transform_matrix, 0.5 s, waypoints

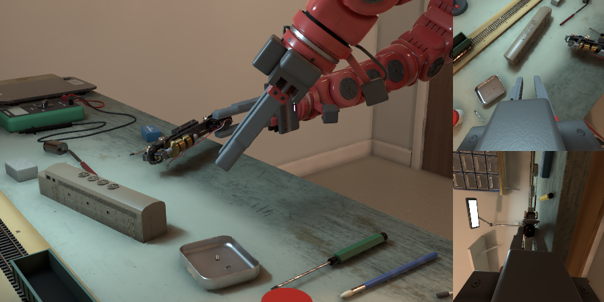R 506 -260 894, 100 -5 -7, -7 5 -100, 19. L 644 -47 930, 46 -40 -80, -66 -75 0, 22. Camera 991 447 1140, -54 -78 -32, -82 58 -3
right matrix: -0.053 -0.067 0.996 0.506 -0.998 0.047 -0.050 -0.260 -0.043 -0.997 -0.069 0.894; gripper: 0.019
left matrix: 0.599 -0.658 0.457 0.644 -0.523 -0.753 -0.398 -0.047 0.606 -0.001 -0.795 0.930; gripper: 0.022

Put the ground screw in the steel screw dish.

right matrix: -0.007 -0.208 0.978 0.515 -0.933 0.353 0.069 -0.245 -0.359 -0.912 -0.197 0.897; gripper: 0.000
left matrix: 0.512 -0.761 0.398 0.608 -0.603 -0.649 -0.465 -0.092 0.612 -0.001 -0.791 0.931
